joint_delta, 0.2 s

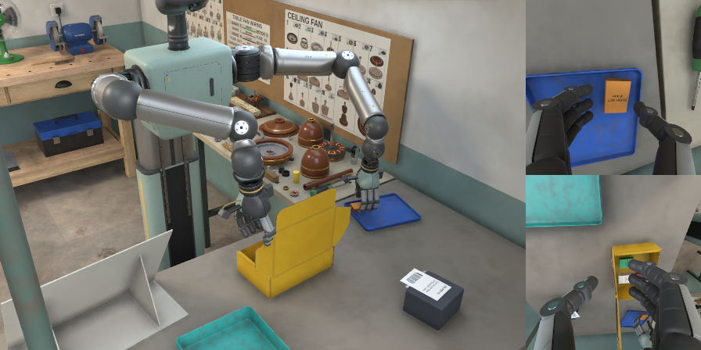R joints 109 20 -115 76 -69 28 -32, 620 -102 1049, -4 17 -98, -100 0 4, 44, tips 0 -32 145, 23 30 146, 0 30 147, -23 30 146. L joints 90 64 -119 89 -70 1 91, 445 481 845, -15 6 -99, -90 40 16, 59, tips 0 39 145, 23 -38 146, 0 -38 147, -23 -38 147. Torso joints 790. Base. Camera 1515 -748 1834, -70 52 -48, 59 80 0

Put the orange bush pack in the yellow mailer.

R501501501502500499501499t500500500i500500500m500500500r500500500 L479493500489522494498501t500500500i500500500m500499500r500500500 B500500500
